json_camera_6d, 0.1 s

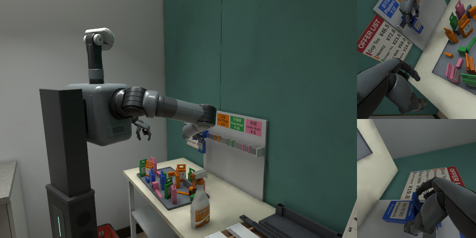R 134 129 1559, 58 68 45, -38 -26 89, 42, tips 17 6 124, 27 86 125, 6 43 70, -13 42 62. L -235 132 1682, 1 94 35, -100 4 -6, 28, tips 17 -16 124, 26 -76 125, 6 -44 75, -13 -40 66. Base. Camera 667, -2 -98 -18
{"right": {"position": [0.134, 0.129, 1.559], "rotation": [-0.723, 0.683, -0.104, -0.376, -0.263, 0.889], "gripper": 0.042, "thumb": [0.017, 0.006, 0.124], "index": [0.027, 0.086, 0.125], "middle": [0.006, 0.043, 0.070], "ring": [-0.013, 0.042, 0.062]}, "left": {"position": [-0.235, 0.132, 1.682], "rotation": [0.068, 0.351, -0.934, -0.998, 0.038, -0.058], "gripper": 0.028, "thumb": [0.017, -0.016, 0.124], "index": [0.026, -0.076, 0.125], "middle": [0.006, -0.044, 0.075], "ring": [-0.013, -0.040, 0.066]}, "base": [0.000, 0.000, 0.000]}

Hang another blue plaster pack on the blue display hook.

{"right": {"position": [0.108, 0.130, 1.543], "rotation": [-0.724, 0.682, -0.104, -0.374, -0.262, 0.890], "gripper": 0.043, "thumb": [0.017, 0.006, 0.124], "index": [0.027, 0.086, 0.125], "middle": [0.006, 0.044, 0.073], "ring": [-0.013, 0.041, 0.065]}, "left": {"position": [-0.235, 0.132, 1.682], "rotation": [0.068, 0.351, -0.934, -0.998, 0.038, -0.058], "gripper": 0.028, "thumb": [0.016, -0.016, 0.124], "index": [0.027, -0.077, 0.125], "middle": [0.006, -0.044, 0.075], "ring": [-0.013, -0.040, 0.066]}, "base": [0.000, 0.000, 0.000]}
